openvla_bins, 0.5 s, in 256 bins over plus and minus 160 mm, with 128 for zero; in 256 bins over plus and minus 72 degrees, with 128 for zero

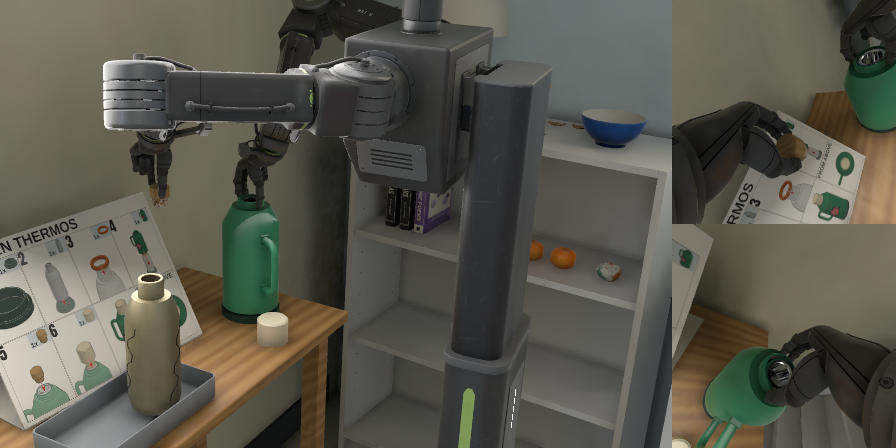R -171 -50 1782, -4 94 33, -56 -29 77, 45, tips 10 9 104, 19 66 105, 4 66 105, -9 36 47, -18 35 43. L -318 -65 1616, -4 94 35, 37 34 -87, 29, tips 13 -17 105, 20 -59 105, 5 -59 106, -8 -36 47, -18 -35 43. Base. Camera 828, 4 -94 -35

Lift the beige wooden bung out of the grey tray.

128 129 130 126 208 156 95 128 128 128 128 128 128 128 128 128 128 128 128 128 128 128 127 128 128 128 128 128 46 128 128 128 128 128 128 128 128 128 128 128 128 128 128 128 128 128 128
